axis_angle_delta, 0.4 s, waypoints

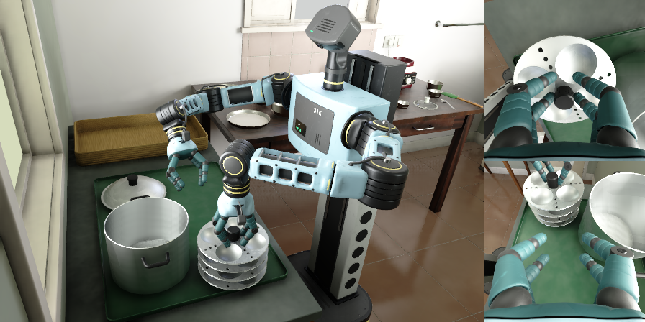R 527 13 170, 0 74 -68, 100 0 0, 50, tips 19 -33 131, 19 33 131, -19 33 131, -19 -33 131. L 501 241 138, 0 0 -100, 95 -31 0, 22, tips 19 19 131, 19 -19 131, -19 -22 132, -19 22 132. Base. Camera 848 902 767, -42 -77 -49, -89 45 4

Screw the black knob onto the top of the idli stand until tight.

right position: 0.0 0.0 0.0; rotation: -0.85 0.50 0.19 0.1; gripper: 5.0; thumb: 0.0 0.0 0.0; index: 0.0 -0.1 0.1; middle: 0.0 -0.1 0.0; ring: 0.0 0.0 0.0
left position: 1.5 -1.4 -0.1; rotation: 0.00 -0.01 -1.00 61.1; gripper: 2.1; thumb: 0.0 0.0 0.0; index: 0.0 0.0 0.0; middle: 0.0 1.2 -0.4; ring: 0.0 -1.0 -0.3
base: 0.0 0.0 0.0
